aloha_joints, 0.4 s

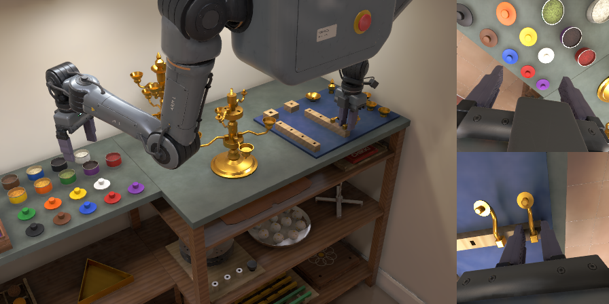R joints 63 76 -124 108 -31 -21 20, 236 -421 49, 1 2 -100, -100 -4 -1, 27. L joints 10 3 21 97 -3 -107 16, 459 400 170, 0 0 -100, 57 -82 0, 94. Torso joints 656. Base. Camera -722 682 898, 70 -45 -56, -56 -82 -3
[0.178, 0.048, 0.373, 1.686, -0.055, -1.871, 0.284, 1.00, 1.103, 1.321, -2.169, 1.890, -0.543, -0.366, 0.345, 0.29, 0.656, 0.000, 0.000, 0.000]

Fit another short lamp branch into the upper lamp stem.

[0.179, 0.048, 0.373, 1.686, -0.055, -1.871, 0.284, 1.00, 1.104, 1.321, -2.169, 1.890, -0.543, -0.366, 0.346, 0.00, 0.656, 0.000, 0.000, 0.000]
